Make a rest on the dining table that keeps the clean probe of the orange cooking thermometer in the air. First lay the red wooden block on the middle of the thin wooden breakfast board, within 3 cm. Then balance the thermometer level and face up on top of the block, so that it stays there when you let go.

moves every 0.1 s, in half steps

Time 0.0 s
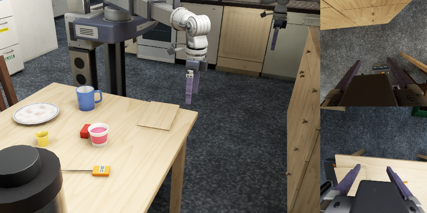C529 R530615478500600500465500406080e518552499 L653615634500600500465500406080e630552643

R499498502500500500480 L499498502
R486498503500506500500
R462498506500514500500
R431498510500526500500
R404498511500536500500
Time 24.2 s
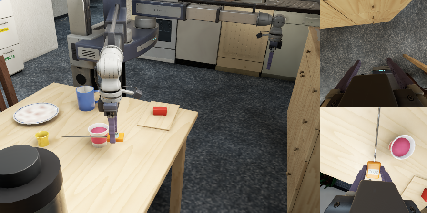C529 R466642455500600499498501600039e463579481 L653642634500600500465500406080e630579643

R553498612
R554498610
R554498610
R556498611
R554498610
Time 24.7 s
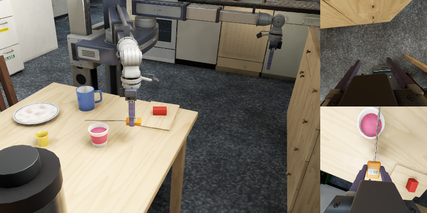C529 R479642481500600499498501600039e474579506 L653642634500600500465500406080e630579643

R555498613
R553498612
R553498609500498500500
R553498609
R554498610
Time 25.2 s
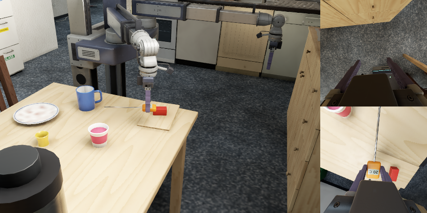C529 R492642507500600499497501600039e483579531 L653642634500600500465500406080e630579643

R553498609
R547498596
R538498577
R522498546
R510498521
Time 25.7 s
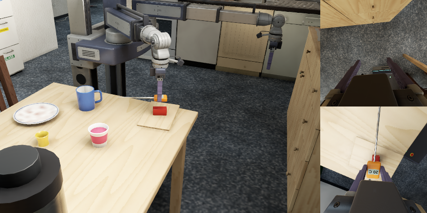C529 R503642528500600499497501600039e490579550 L653642634500600500465500406080e630579643

hold
hold
hold
R499506502e498508499 L499506502e500508500
R499522502e498524499 L499522502e500524500
R499540502e498540499 L500540500e500540500
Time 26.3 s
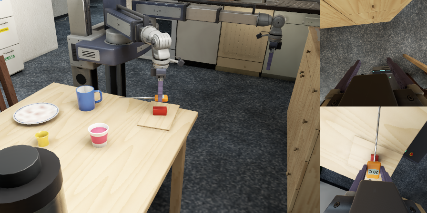C529 R503643528500600500497500600039e490581550 L653643634500600500465500406080e629581643

R500550500e499550497 L500550500e500550500
R500548500e499550497 L500548500e500550500
R500536500e499538497 L499536502e500538500
hold
hold
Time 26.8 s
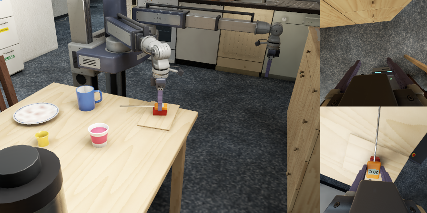C529 R503653528500600499497501600040e490590550 L653653634500600500465500406080e630590643

L500498500
hold
hold
R500498500500500500540
R500498500500500500540
R500498500500500500540
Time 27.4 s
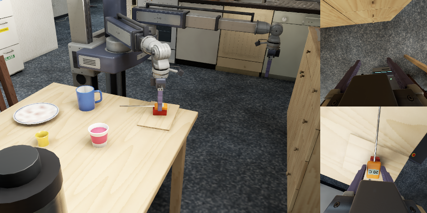C529 R503653528500600500497500600044e490590550 L653653634500600500465500406080e630590643

R499498502500500500536
hold
hold
hold
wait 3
L500498500
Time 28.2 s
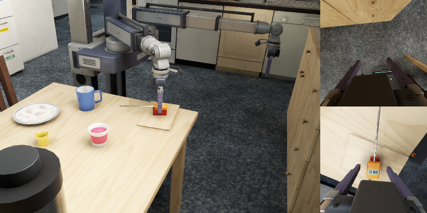C529 R503653528500600500497500600080e490590550 L653653634500600500465500406080e630590643

R500488500e501490498 L500490500e500490500
R500474500e501476498 L500474500e500476500
R500454500e500460500 L500454500e500460500
R499440502e500450500 L499440502e500450500
R499432502e500448500 L499432502e500448500
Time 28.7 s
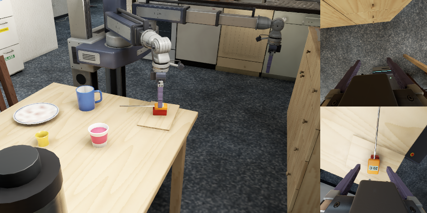C529 R503645528500600500497500600080e490584550 L653645634500600500465500406080e630584643

R500434500e500448500 L499434502e500448500
R500434500e501448498 L500434500e500448500
R500434500e500450500 L500434500e500450500
R499436502e500450500 L500436500e500450500
R499444502e500450500 L499444502e500450500
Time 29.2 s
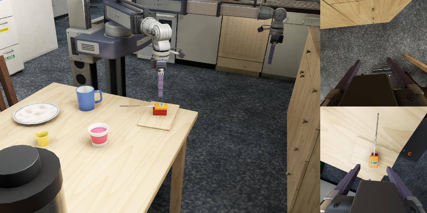C529 R503634528500600500497500600080e490571550 L653634634500600500465500406080e630571643

R499460502e500462500 L499460502e500462500
hold
hold
hold
R500500500 L500500500
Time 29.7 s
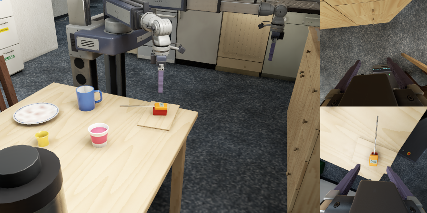C529 R503629528500600500497500600080e490567550 L653629634500600500465500406080e629567643

hold
hold
hold
hold
hold
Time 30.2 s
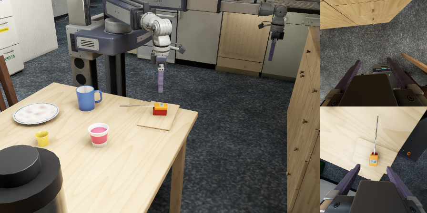C529 R503629528500600500497500600080e490567550 L653629634500600500465500406080e630567643

hold
hold
hold
hold
hold
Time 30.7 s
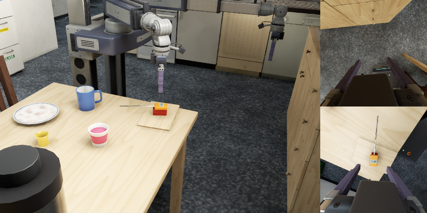C529 R503629528500600500497500600080e490567550 L653629634500600500465500406080e630567643

done
